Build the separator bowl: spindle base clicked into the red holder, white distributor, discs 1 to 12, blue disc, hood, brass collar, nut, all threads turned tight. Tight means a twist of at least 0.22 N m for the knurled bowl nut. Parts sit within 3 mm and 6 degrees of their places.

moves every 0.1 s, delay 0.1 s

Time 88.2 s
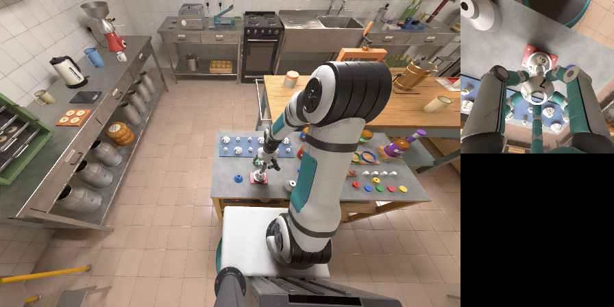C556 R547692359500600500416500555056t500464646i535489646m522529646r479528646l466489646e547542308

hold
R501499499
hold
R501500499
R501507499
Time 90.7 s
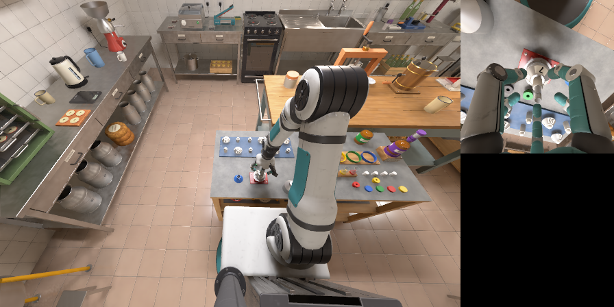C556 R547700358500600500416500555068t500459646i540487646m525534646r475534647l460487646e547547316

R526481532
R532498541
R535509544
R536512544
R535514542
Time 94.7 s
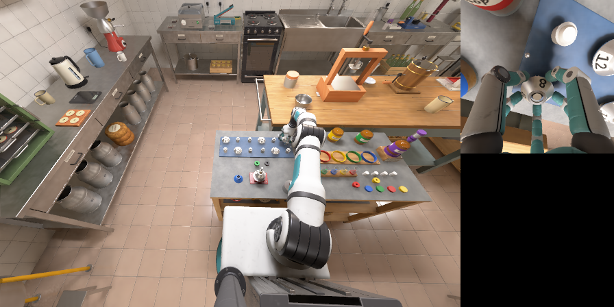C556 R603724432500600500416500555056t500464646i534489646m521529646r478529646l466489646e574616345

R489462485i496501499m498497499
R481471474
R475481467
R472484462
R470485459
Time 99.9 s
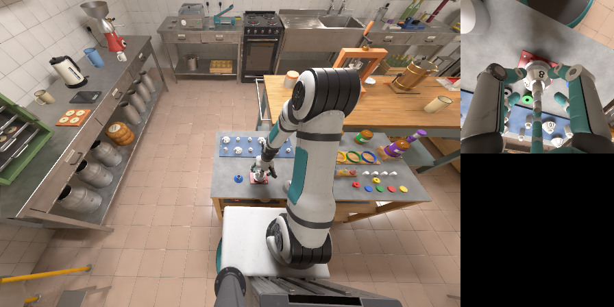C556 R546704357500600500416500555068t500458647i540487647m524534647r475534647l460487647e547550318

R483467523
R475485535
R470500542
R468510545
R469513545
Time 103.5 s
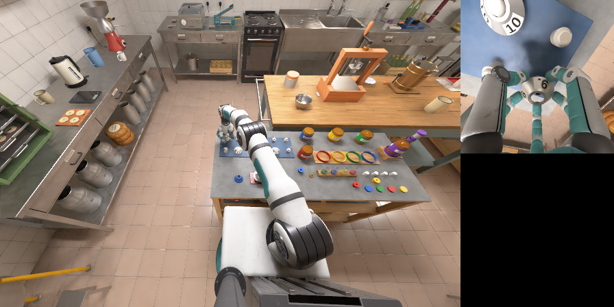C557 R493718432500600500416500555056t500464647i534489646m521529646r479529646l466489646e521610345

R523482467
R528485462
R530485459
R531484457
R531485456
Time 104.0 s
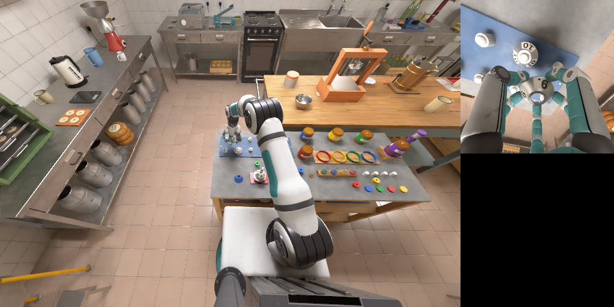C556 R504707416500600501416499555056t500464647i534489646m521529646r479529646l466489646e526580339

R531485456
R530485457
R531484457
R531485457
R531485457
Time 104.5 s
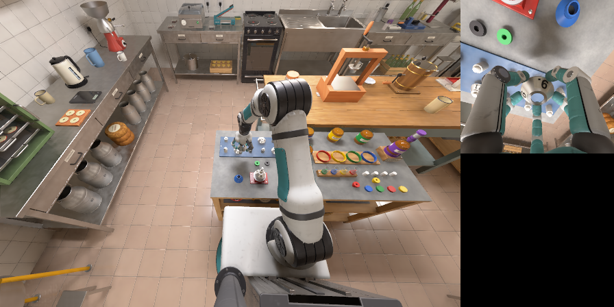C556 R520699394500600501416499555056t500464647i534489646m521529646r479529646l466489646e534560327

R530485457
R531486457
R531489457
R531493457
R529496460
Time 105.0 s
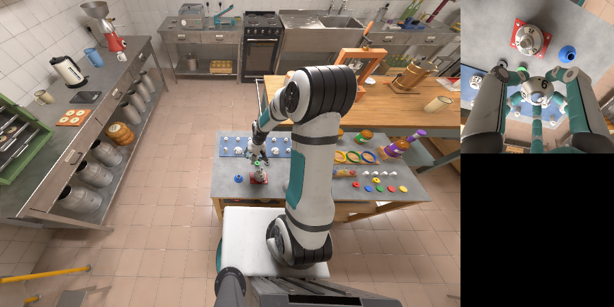C556 R536693371500600501416499555056t500464647i534489646m521529646r479529646l466489646e542546314

R523498469
R515500479
R507500489
R503499496
R501499499
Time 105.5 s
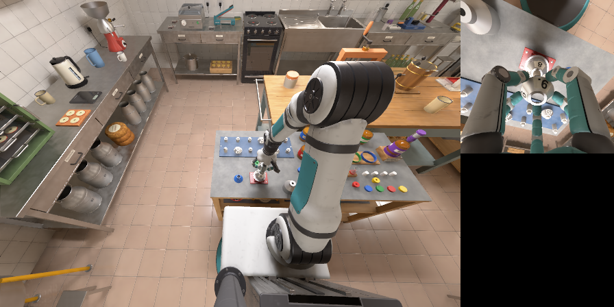C556 R546692357500600500416500555056t500464647i534489646m521529646r479529646l466489646e547541307

hold
R501500499
R501506499i496502499m496496499l504501500
R501515499
R501526500
R501535500
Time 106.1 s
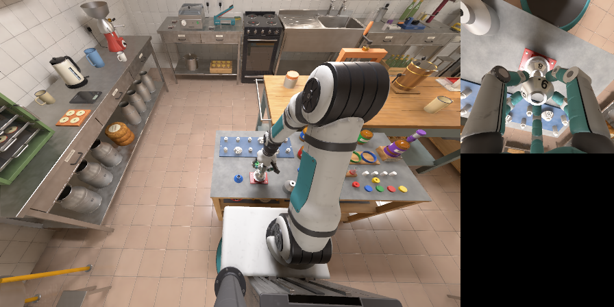C556 R546695357500600500416500555056t500464647i534489646m521529647r478529646l466489647e547543309

R501535499
R501529499i497501499m497497499r503497499l503501499
R500522499t500501500i499500500m499499500r501499500l501500500
R500517498t500499500i501500500m501500500r500501500l499500500
R501510498
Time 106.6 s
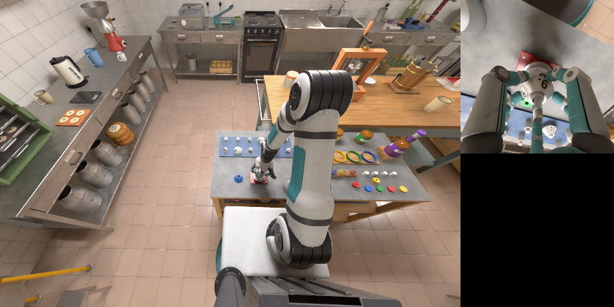C556 R546712357500600500416500555056t500464647i535489646m521530647r478529647l466489647e547553322

R501503499t500499500i501500500m500501500r499501500l499500500
Rt500499500i501500500m500501500
Rt500497500i503499500m501503500r498502500l497499500
Rt500495500i504498500m503504500r498503500l495498500
Rl496499500
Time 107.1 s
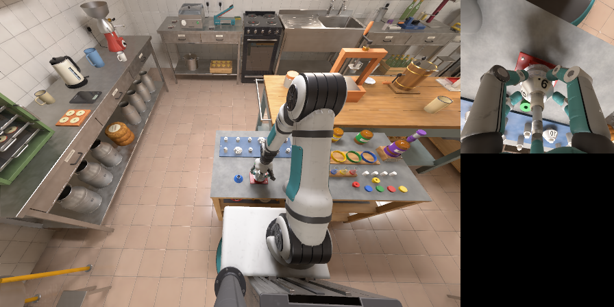C556 R546714357500600500416500555061t500462647i537489647m522531647r477531647l464488647e547555325

Ri502499500m502501500r499502500
hold
R501497499
R501489499
R501478499
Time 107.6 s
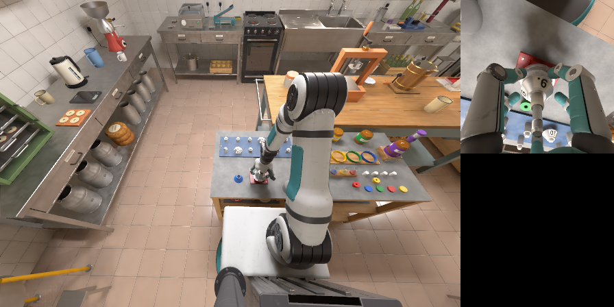C556 R546713357500600500416500555068t500458647i540487647m525534647r475534647l460487647e547555324

R501464499
R498456503
R493457512
R486470523
R478489536
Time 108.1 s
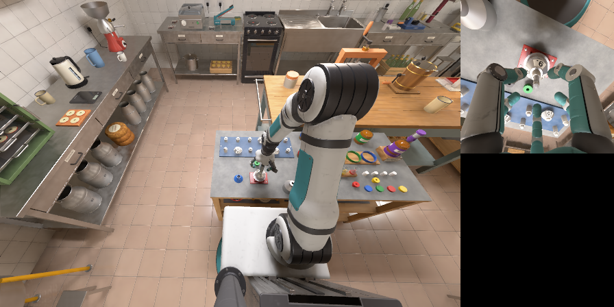C556 R544694361500600500416500555068t500458647i540487647m525534647r475534647l460487647e546544312

R474506542
R473516543
R474519542
R475521541
R475521540
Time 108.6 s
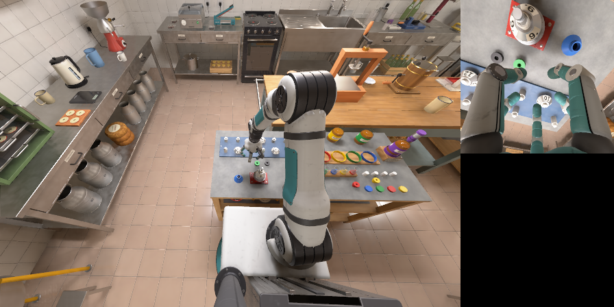C556 R530700383500600499416501555068t500458647i540487647m525534647r475534647l460487647e539553322

R475522540
R475522540
R476524539
R479527534
R486533523
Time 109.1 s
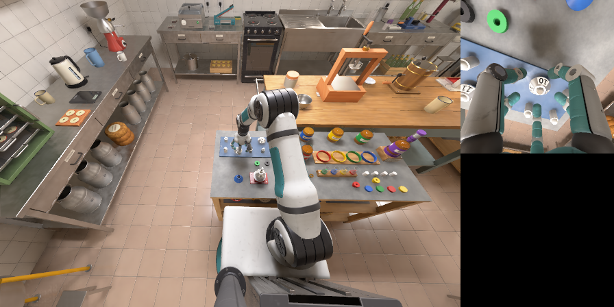C556 R517713405500600499416501555068t500458647i540487647m525534647r475534647l460487647e532573336

R493534512
R498528504
R500517500
R501507498
hold
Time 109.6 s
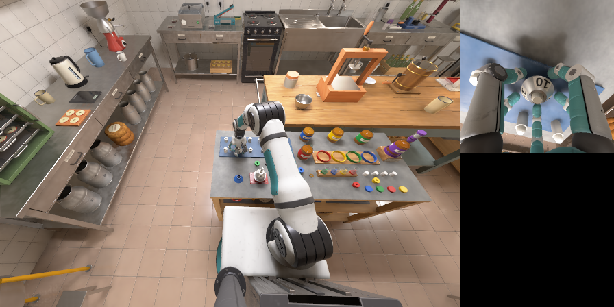C556 R514727409500600499416500555068t500458647i540487647m525534647r475534647l460487647e529588342

hold
hold
Rt500504500i497501500m498497500r502497500l504501500
Rt500506500i495502500m496495500r504496500l506502500
Rt500506500r504496500
Rt500501499i499500499m499499499r501499499l502501499
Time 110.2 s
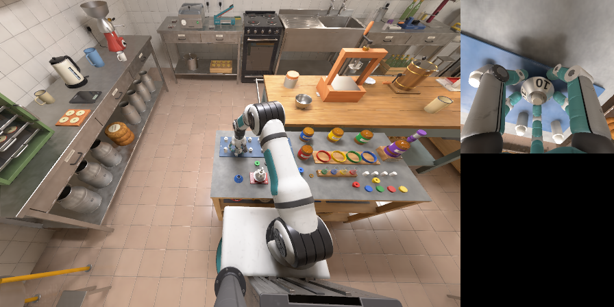C556 R514727409500600500416500555060t500462647i537488647m523531647r478531647l464488647e529588343

Rt500504498i494502498m496495498r504495498l506502498
Rl506502498
R501496499
R501488499
R502477497
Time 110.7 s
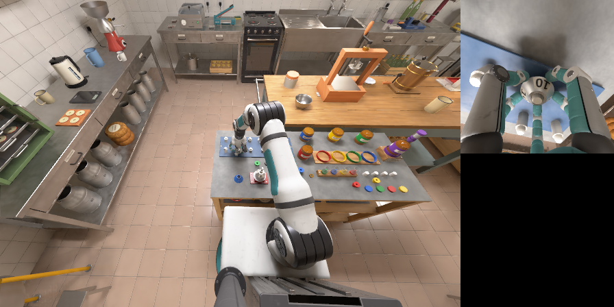C556 R514726409500600500416500555056t500464646i534489646m521529646r479529646l466489646e529588342

R505464492
R510457484
R519462471
R525471460
R528475457
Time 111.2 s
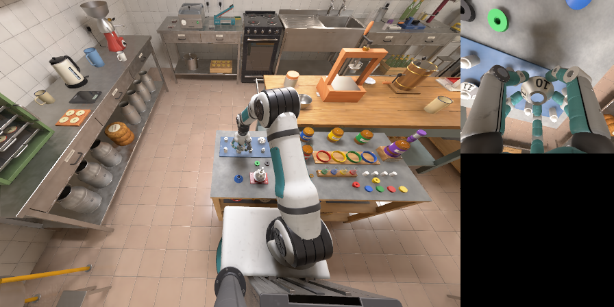C556 R519708401500600500416500555056t500464646i534489646m521529646r479529646l466489646e532571335

R527475457
R527475456
R528476456
R528478455
R529483455
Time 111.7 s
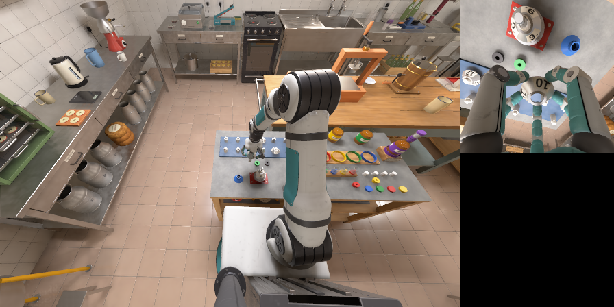C556 R533696378500600501416499555056t500464646i534489646m521529646r479529646l466489646e540552320

R529489455
R526494459
R519498469
R512500481
hold
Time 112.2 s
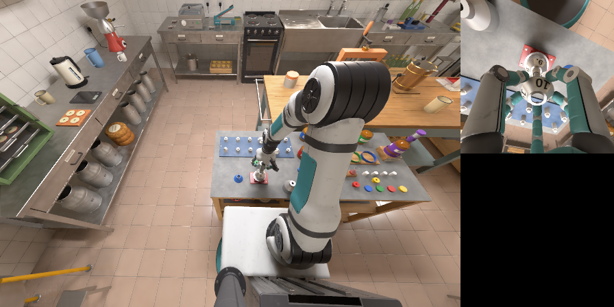C556 R545692359500600500416500555056t500464646i534489646m521529646r479529646l466489646e546541308

R502499498
hold
hold
R501506499
R501515499
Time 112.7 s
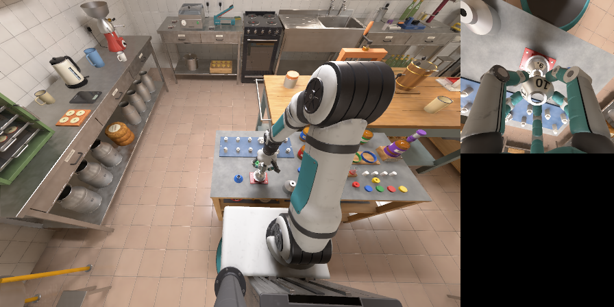C556 R546692357500600500416500555056t500464646i534489646m521529646r479529646l466489646e547541307

R501527500
R500535500
R500534499
R501527498t500502500i497501500m497497499r502497499l504502499
R501520498t500501500i499500500m499499500r501499500l501501500
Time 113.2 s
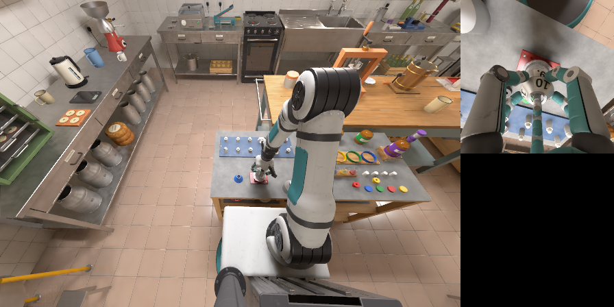C556 R546708357500600499416500555056t500464646i534489646m521529646r479529646l466489646e547550318

R501516499t500499500i500500499m500501500r500501500l499500500
R501509499i501500500
Rt500499500i501500500m501501500r499501500l499500500
Rt500499500i501500500l499499500
Rt500497500i503499500m502502500r498502500l497499500
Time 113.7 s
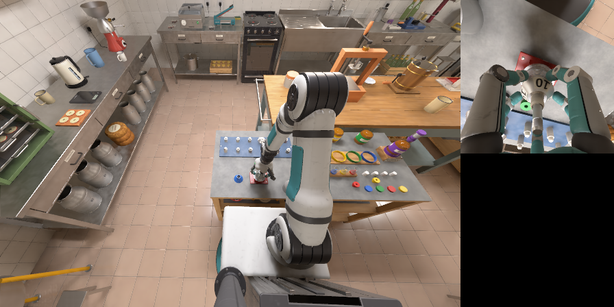C556 R546714357500600500416500555059t500463646i536489646m522530647r478531646l465489647e547555324

Rm502503500r498503500l497499500
Rt500497500l497499500
R500498499i502499500
R500491499r499501500
R501482499m500501500l499500500
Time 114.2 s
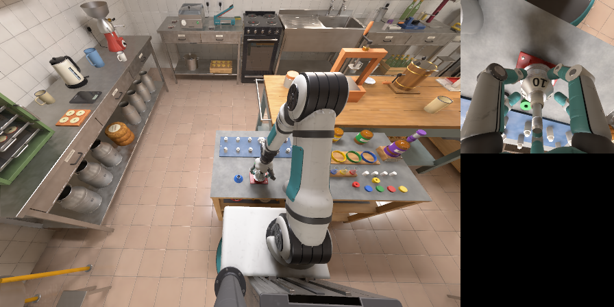C556 R546713357500600500416500555066t500459646i539487646m524533647r476534647l461487647e547554324

R501467499t500499500
R502457501
R503458513
R505468527
R508486542
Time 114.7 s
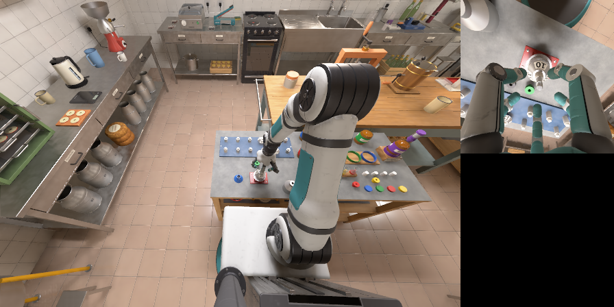C556 R547695362500600500416500555068t500458646i540487646m524534647r476534647l460487647e547544312

R509502549
R510512551
R510515551
R509516550
R509517549
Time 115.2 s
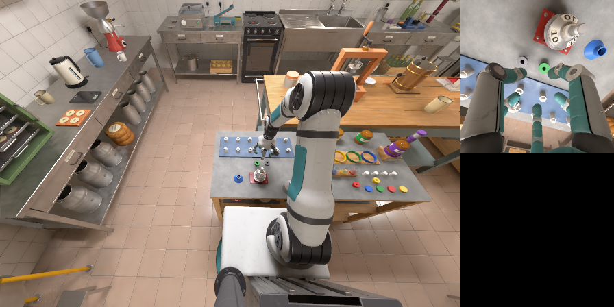C556 R551698387500600499416500555068t500458646i540487646m524534647r475534647l460487647e549554323

R509517549
R509518549
R509517550
R509518550
R509518549
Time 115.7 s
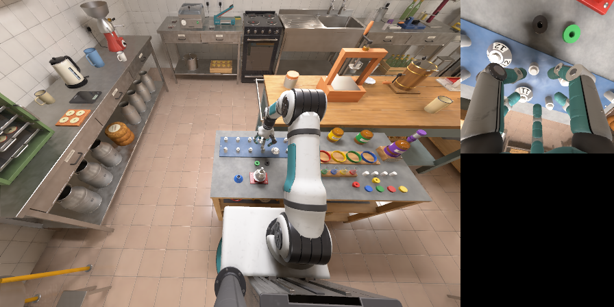C556 R555708414500600499416501555068t500458646i540487646m524534647r475534647l460487647e551574338

R509521546
R507528534
R504534519
R501530508
R500521502
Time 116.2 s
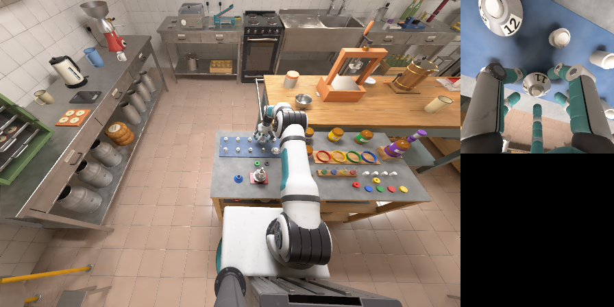C557 R559723432500600499416501555068t500458646i540487646m524534647r475534647l460487647e553601347

R500510500
hold
hold
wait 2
Rt500501501i499500501m499498500r501498500l502501500
Rt500504500i496501500m497495500r503496500l505502500
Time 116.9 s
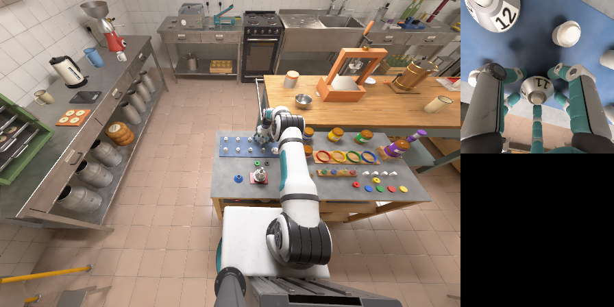C556 R558727433500600500416500555068t500458646i540487646m524534647r475534647l460487647e553606348

Rt500505500r503496500
Rt500505500i495502500m497496500r503496500l505501500
Rt500502499i497501499m498497499r502498499l503501499
Rt500503499i495502499m496495498r503496498l506502498
R501497498
